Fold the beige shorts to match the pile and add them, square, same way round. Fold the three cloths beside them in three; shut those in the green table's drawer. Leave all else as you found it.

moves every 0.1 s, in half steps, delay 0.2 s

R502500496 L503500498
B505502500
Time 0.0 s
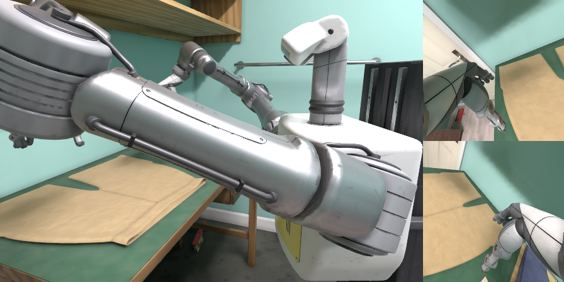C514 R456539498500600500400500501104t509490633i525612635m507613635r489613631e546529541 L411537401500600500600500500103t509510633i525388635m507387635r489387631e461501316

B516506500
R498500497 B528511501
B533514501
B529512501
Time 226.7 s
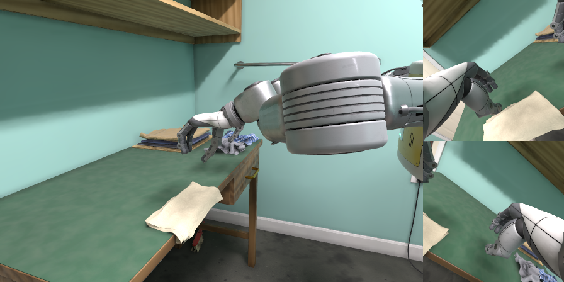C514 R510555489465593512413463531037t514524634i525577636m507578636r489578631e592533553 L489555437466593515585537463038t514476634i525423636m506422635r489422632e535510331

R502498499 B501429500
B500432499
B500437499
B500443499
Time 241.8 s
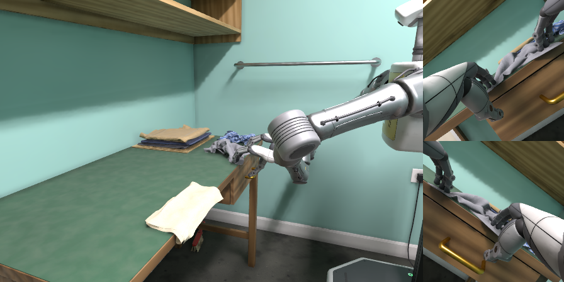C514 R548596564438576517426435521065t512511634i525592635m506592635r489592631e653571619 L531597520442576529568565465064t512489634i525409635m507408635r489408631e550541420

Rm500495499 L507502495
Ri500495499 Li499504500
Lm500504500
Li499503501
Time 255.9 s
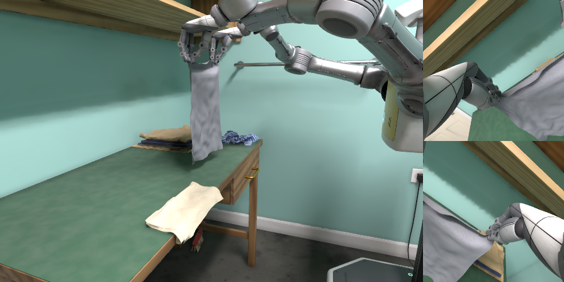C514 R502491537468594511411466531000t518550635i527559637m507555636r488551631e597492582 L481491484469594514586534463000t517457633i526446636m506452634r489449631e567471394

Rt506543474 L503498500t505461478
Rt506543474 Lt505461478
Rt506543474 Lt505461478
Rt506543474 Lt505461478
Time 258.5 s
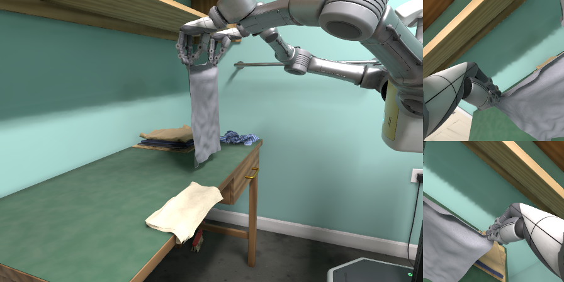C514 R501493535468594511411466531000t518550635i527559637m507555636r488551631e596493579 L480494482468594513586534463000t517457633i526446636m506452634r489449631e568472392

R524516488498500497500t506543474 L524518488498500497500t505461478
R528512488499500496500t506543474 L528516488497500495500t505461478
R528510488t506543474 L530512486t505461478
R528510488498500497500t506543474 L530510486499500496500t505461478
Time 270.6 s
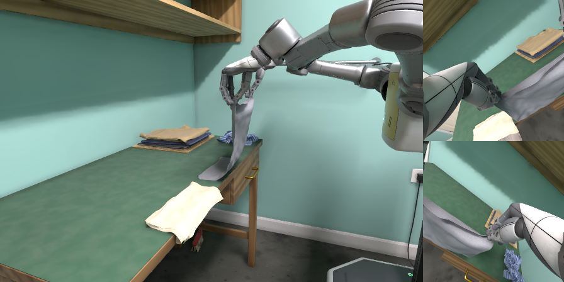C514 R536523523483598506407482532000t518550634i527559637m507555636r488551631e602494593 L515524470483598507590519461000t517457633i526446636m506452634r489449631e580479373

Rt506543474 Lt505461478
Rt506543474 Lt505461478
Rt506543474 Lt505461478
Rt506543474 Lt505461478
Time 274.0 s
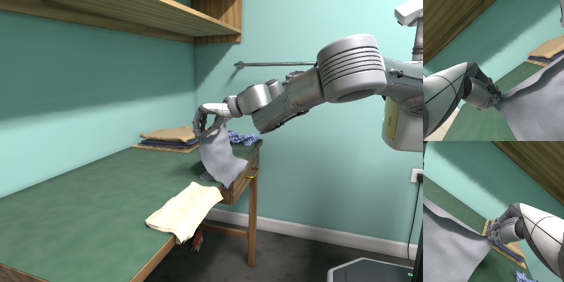C514 R509552535454587516418451529000t518550635i527558637m507555635r488551631e601516595 L489553482454587519580550466000t517457633i526446636m506452634r489449631e564501382

R480526509504500509500t506543474e497518492 L481526511504500509500t505461478
R483522507503500508500t506543474 L484522509503500508500t505461478
R487518506502500506500t506543474 L486518508502500506500t505461478
R490514507501500504500t506543474 L489514505503500505500t505461478
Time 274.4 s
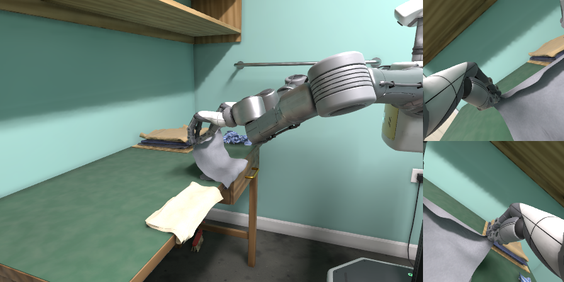C514 R504558536449584518421446528000t518550635i527558637m507555635r488551631e601521594 L484559484450584521577555467000t517457633i526446636m506452634r489449631e561508385

R495510506501500504500t506543474 L495508503t505461478
Rt506543474 Lt505461478
Rt506543474 Lt505461478
Rt506543474 Lt505461478
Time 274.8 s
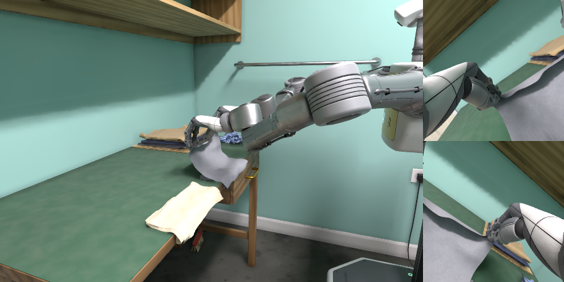C514 R502561538446582519422443527000t518550635i527558637m507554635r488551631e601524593 L481562485448582523576557468000t517457633i526446636m506452634r489449631e560513386

Rt506543474 L501498502498500501500t505461478
Rt506543474 L501498502t505461478
Rt506543474 Lt505461478
Rt506543474 Lt505461478
Rt506543474 Lt505461478
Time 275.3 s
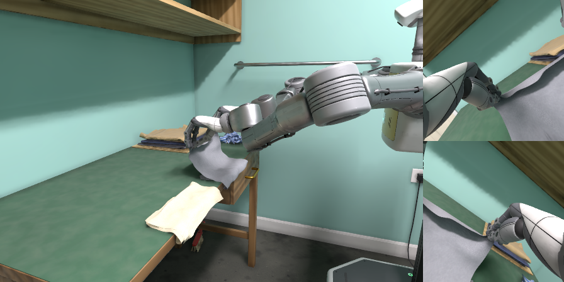C514 R502561538446582519422443527000t518550635i527558637m507554635r488551631e601524593 L481562485447582522575557467000t517457633i526446636m506452634r489449631e560513386

R506500501500500503500t506543474 L506500501501500502500t505461478
R510506498501500504500t506543474 L510504498502500503500t505461478
R517514496502500506500t506543474 L517512496502500506500t505461478
R521520492503500508500t506543474 L523518491503500508500t505461478
R526524492504500509500t506543474 L527524490504500509500t505461478
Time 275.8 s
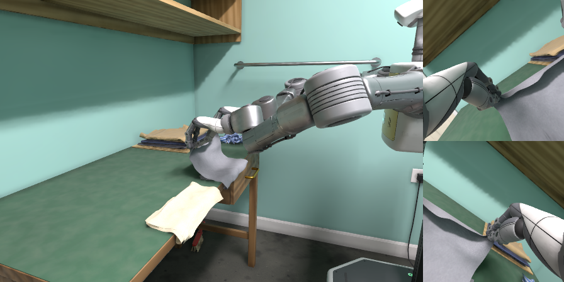C514 R503562537445581519423442527000t518550635i527558637m507554635r488551631e601525593 L482563485446581523575559468000t517457633i526446636m506452634r489449631e560514386

R527526490504500509500t506543474e503524498 L527524490504500509500t505461478e506526491
R529524489502500510500t506543474e503522498 L529524492504500509500t505461478e507524493
R530524491502500510500t506543474 L529522492504500509500t505461478e505524494
R530522491502500510500t506543474 L530522491505500511500t505461478
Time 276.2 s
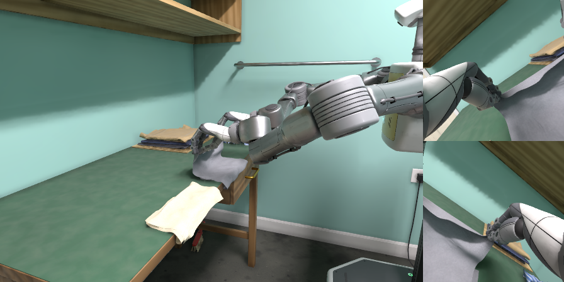C514 R507567535440577521427436525000t518550635i527558637m507554635r488551631e602529593 L487568483441577525571564470000t517457633i526446636m506452634r489449631e562519383

R529522489504500509500t506543474 L529522489504500509500t505461478
R529522489504500509500t506543474 L529520489504500509500t505461478
R529520489504500509500t506543474 L530520491504500509500t505461478
R530520491504500509500t506543474e501520492 L530520491504500509500t505461478
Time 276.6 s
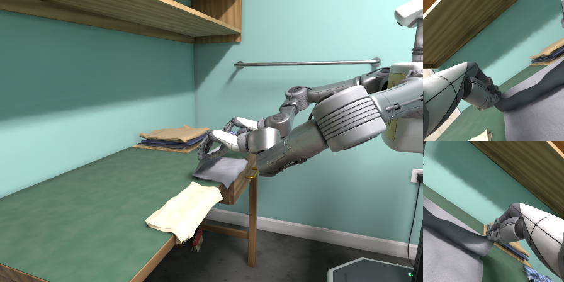C514 R513572533435572523432431524000t518550635i527558637m507554635r488551631e603535593 L492572481436572527566569472000t517457633i526446636m506452634r489449631e564523381

R531520488502500510500t506543474e500518490 L532518490504502509500t505461478
R531520488502500510500t506543474 L531518488504500509500t505461478
R532520490504500509500t506543474 L531518488502500510500t505461478
R532520490504500509500t506543474 L532518490504500509500t505462478
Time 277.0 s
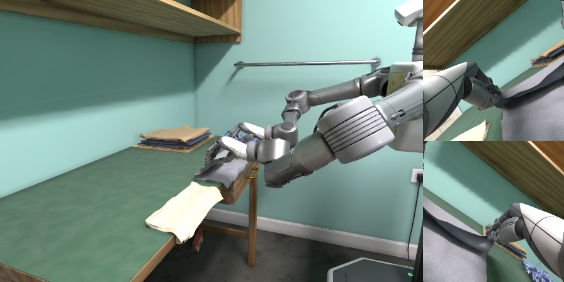C514 R518576531430567524437426522000t518549635i527558637m507554635r488551631e603539592 L498576479432567530561575474000t517457633i527446636m506451634r489449631e567528379

R531516488504500509500t506544474 L532516490504500509500t505462478
R531516488503500508500t506544474 L530514491503500508500t505461478
R529514489503500508500t506544474e500518490 L527512490503500508500t505461478e504512499
R524510493503502508500t506544474e500514490 L524510493502500506500t505462478
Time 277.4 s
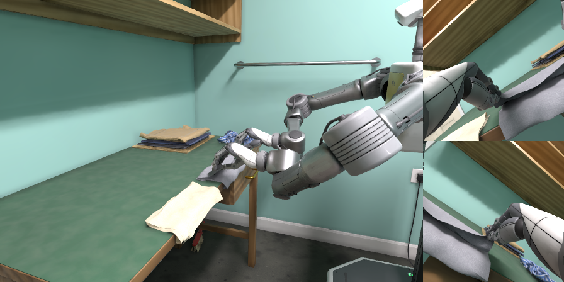C514 R524580528425561526442421520000t518549635i527558637m507554635r488551631e604545591 L504580476427561531556579476000t517457633i527446636m506452634r489449631e569533377

R518508495502502506500t506544474e499508491 L519508496502500506500t505462478
R514506495t506544474e501508494 L513506498t505462478
Rt506544474 L509502499t505461478
Rt506544474 Lt505461478
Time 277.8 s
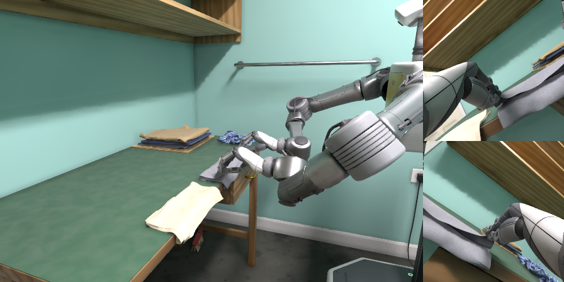C514 R528582527423558527446418519000t518549635i527558637m507554635r488551631e605547589 L508582475425558532553582477000t517457633i527446636m506452634r489449631e570535376

Rt506544474 Lt505462478
Rt506544474 Lt505462478
Rt506544474 Lt505462478
Rt506544474 Lt505461478
R503500500t506544474 L503500500t505461478
R504502502t506544474 L503502500t505462478
R506506501t506544474 L506504501t505462478
R506508501t506544474 L506506501t505462478
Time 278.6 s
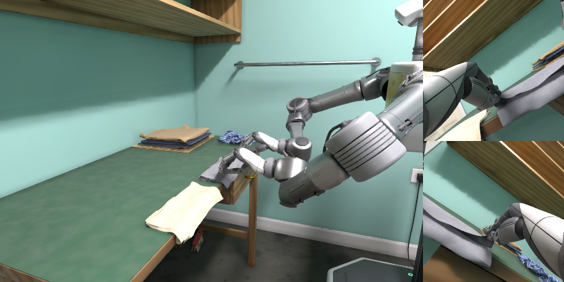C514 R529583527423558527446418519000t518549635i527558637m507554635r488551631e605548588 L509583475425558532553582477000t517456633i527446636m506451634r489449631e570535376

R507508500t506544474 L506508501t505462478
R506508501t506544474 L506510501t505462478
R506508501t506544474 L507508500t505462478
R506506501t506544474 L506506501t505462478
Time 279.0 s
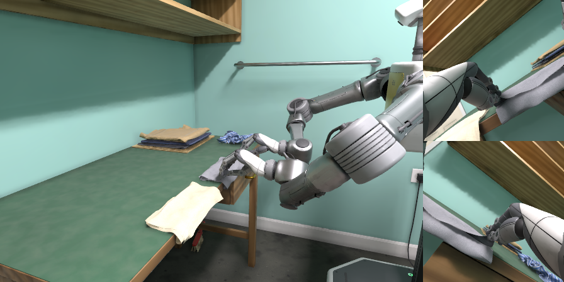C514 R530584527423558527445418519000t518549635i527558637m507554635r488551631e605550588 L509584475425558532553582477000t517457633i527446636m506452634r489449631e571537376

R506504501t506544474 L506504501t505461478
R506504501t506544474 Lt505461478
Rt506544474 L503500500t505462478
Rt506544474 Lt505462478
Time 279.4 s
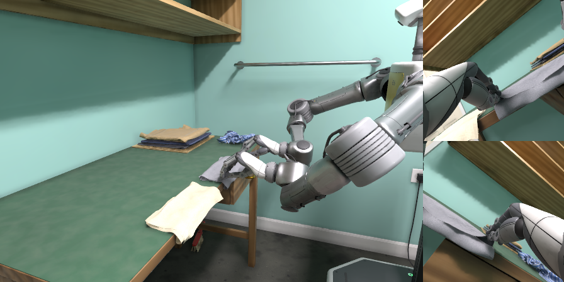C514 R530586527423558527446418519000t518549635i527558637m507554635r488551631e606551588 L510586475425557532553582477000t517457633i527446636m506451634r489449631e571538376

Rt506544474 Lt505462478
Rt506544474 Lt505462478
Rt506543474m498488493r500501500 Lt505462478i491526486
R501496502t503531483i494480491m499495496r500506501 L501496502t503472486i494517492m500502497r500494501
R500494503t499502496i497500498m500510499r500512501 L500492503t499497497i499496499m500486501r500488500
R498492504t497482500i500516499m500520501r500523501 L498492501t497517501i499485500m500473503r500478501
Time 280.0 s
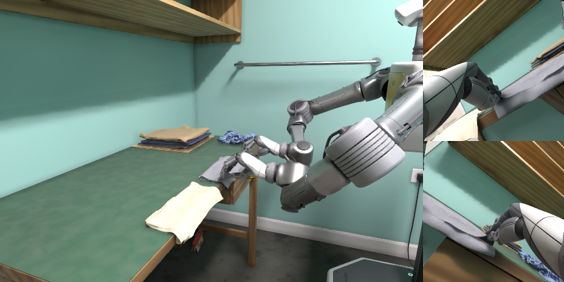C514 R530587527423558527446418519000t518549635i527558637m506554635r488551631e606551588 L510587475425558532553582477000t517457633i526446636m506451634r489449631e571538376

R500492503t496473500i499519499m500518501r500516500 L498492501t496522502i498478499m500476502r500479500
R498492501t495472500i499519498m500516500r500509499 L498492501t496522502i499479499m500481500r500486499
R498492501t498487500i499508499m500507500r500507499 L500490503t498509501i499489500m500493500r500494499
R498492501t500497500i500501500m500503500 L500492503t500502500i500498500
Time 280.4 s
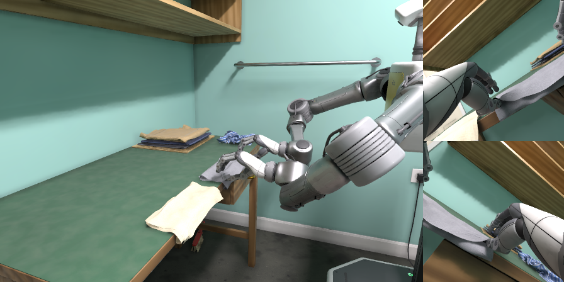C514 R530585527423558527446418519027t515530634i525574636m507573635r488572632e606551588 L509585475425558532553582477028t515472634i525428635m506427636r489426632e571538376

R500492503 L500492503t500499500m500501500r500499500
R500492503t500502500 L500492503
R498492504i500499500 L500492503
hold
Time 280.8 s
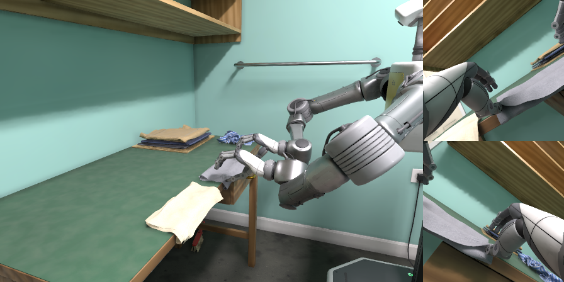C514 R529584527423558527446418519039t514523634i525578635m507578635r488578631e606550589 L509584475425558532553582477038t514477634i525422635m507422636r489422631e570537376

hold
hold
R514496495e496496498 L514498495
R527496490e498500497 L526498492
R542498483e502510496 L541496486
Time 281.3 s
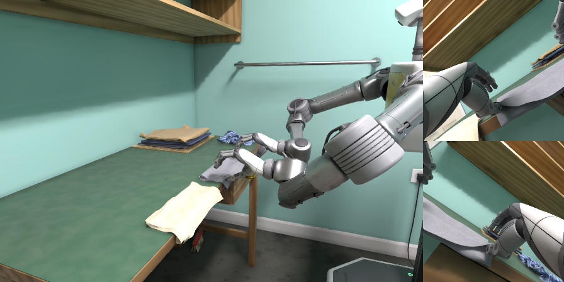C514 R528584527423558527446418519038t514524634i525578635m507578635r488578631e605549589 L508584476425557532553582477038t514476634i525423635m507422635r489422631e570537376

R546496482e504514495 L547494484
R538482485497500492500e500500500 L538482485497500492500
R521466492494500485500e498482511 L520466491494500485500
R509452499493500480500e496470515 L507450495492500481500
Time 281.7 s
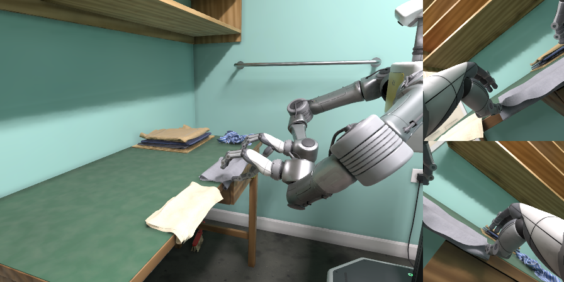C514 R535583524423558527446418519038t514524634i525578635m507578635r488578631e606551588 L515583473425557532553582477037t514476634i525423635m507422635r489422631e573536373

R503444500493500480500e493464515 L503444498492500481500
R498442501491500477500e493462515 L498442501489500478500
R493446505490500475500e496464515 L492446503487500475500
R486452508490500473500e497462517 L486450508488500472500
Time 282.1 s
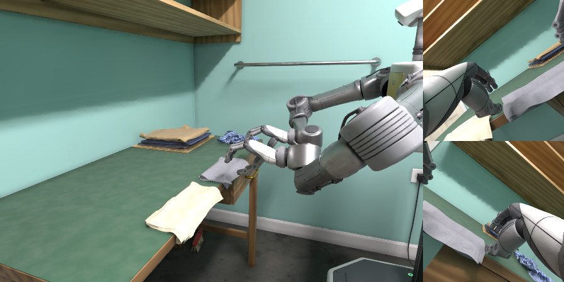C514 R538575523431568524436427522038t514524634i525578635m507578635r488578631e605546591 L518576471432568529562574474037t514476634i525423635m507422635r489422631e574526370

R478456511489500471500e496462512 L478454511488500472500
R470460514489500471500e496460512 L472458515488500472500
R463464517489500471500 L464462515488500472500
R461468518489500474500 L461468518489500474500
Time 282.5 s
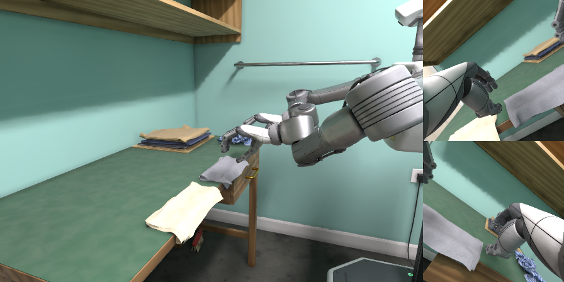C514 R536566524446582519423442527038t514524634i525578635m507578635r488578631e604538594 L515566472447582523575558468037t514476634i525423635m507422635r489422631e574514369

R465474517491500477500 L463476517489500478500
R472484515494500485500 L472484515491500484500
R478488511495500489500 L480488509494500487500
R489492505 L491492504
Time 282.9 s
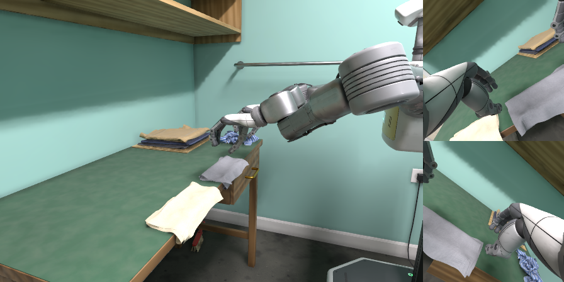C514 R528561527463592513413461530038t514524634i525578635m507578635r488578631e603531595 L508561475463592516584540464037t514476634i525423635m507422635r489422631e571505374

hold
hold
hold
B500499500
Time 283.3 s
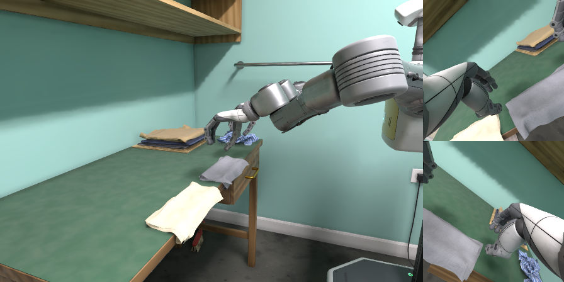C514 R525560528468594511411466531038t514524634i525578635m507578635r488578631e603529595 L505560476469594513586534463037t514476634i525423635m507422635r489422631e569502376

B499490501
B498475502
B498462503
B498458503
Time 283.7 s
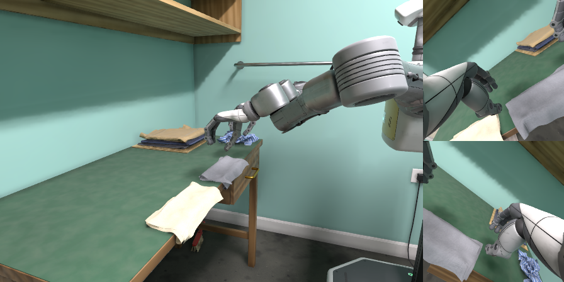C514 R525560529468594511411466531038t514524634i525578635m507578635r488578631e603529596 L505560476469594514586534463037t514476634i525423635m507422635r489422631e569502377

B498464503
R499500496 B498480502
hold
hold
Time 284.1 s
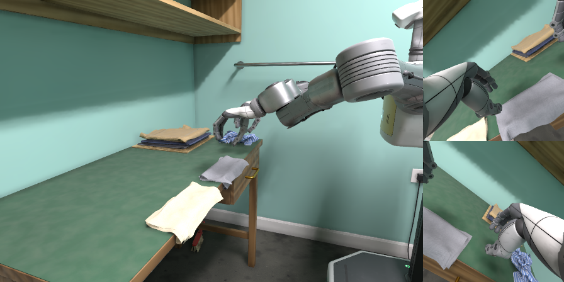C514 R532559544467594510411466531038t514524634i525578635m507578635r488578631e609529610 L513559491468594513586534463037t514476634i525423635m507422635r489422631e577502390

hold
L503496505
hold
hold
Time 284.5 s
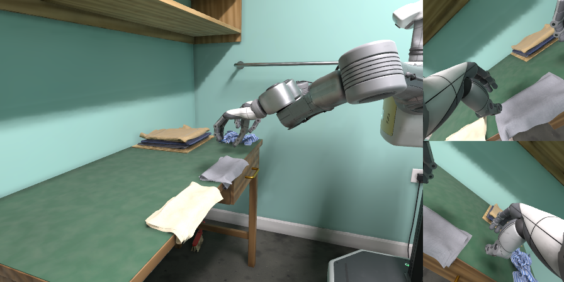C514 R532560542468594511411466530038t514524634i525578635m507578635r488578631e609529610 L512560489469594513587534464037t514476634i525423635m507422635r489422631e578502391

hold
hold
hold
hold
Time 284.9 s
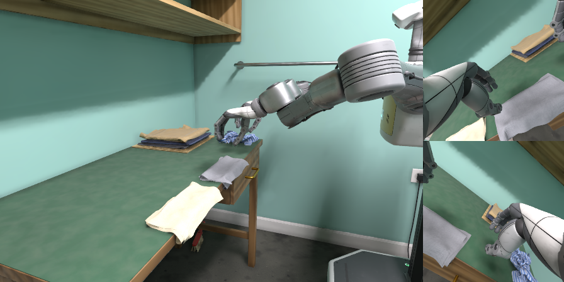C514 R533560543467594511411466530038t514524634i525578635m507578635r488578631e610529611 L513560491468594513587534463037t514476634i525423635m507422635r489422631e578502391

R509498520 L509498520t499503500i500497500m500497500r500496500
R516496540 L516498540t499506500i500493500m500493500r500493500
R523496564499500498500 L524498566499502498500t498509500i500490500m500490500r500490500
R528494578e545494564 L529498580t498510500i500489500m500489500r500490500
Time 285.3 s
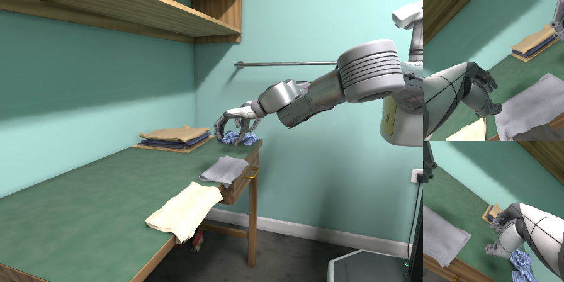C514 R533560544468594511411466530038t514524634i525578635m507578635r488578631e610529612 L513560491468594513587534464038t514477634i525422635m507422635r489421631e577503392

R531496586498500497500e553492568 L531500586498502497500i500493500m500493500
R533494585e556490566 L531500586
R532494583500500497500e561492565 L531500586499502498500
R532496583500500497500e561490559 L533500585499502498500t500501500e461508584
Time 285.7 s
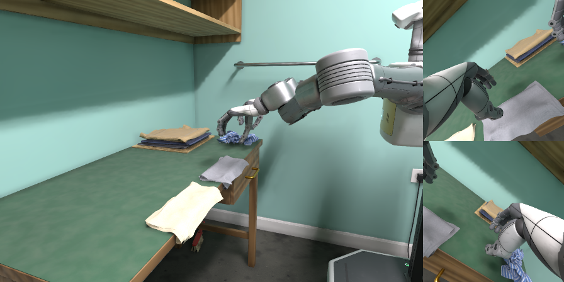C514 R538559558469594510411467530038t514524634i525578635m507578635r488578631e619529624 L518560506470594513587533462061t512488634i525410635m507410635r489409631e569505403

R530494584e565490557 L533498585499502498500e464506581
R531494586499500498500e569488556 L531498586499502498500e467506585
R533494585498500497500 L531498586499502498500e472506588
R532494583 L531498586499502498500
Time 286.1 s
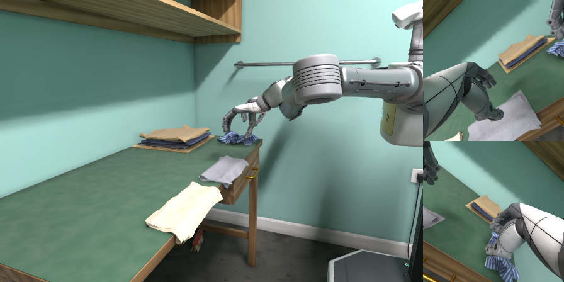C514 R543558575470595510410468530038t514524634i525578635m507578635r488578631e632527637 L524560523472595512587531461064t512489634i525409635m507409635r489409631e560507418

R532494583500500497500 L533500585499502498500
R530496584500500497500 L530500584500502497500
R532496583e573476534 L530500584500502497500e489504586
R530494581499500498500e574474531 L532500583499502498500e494500592
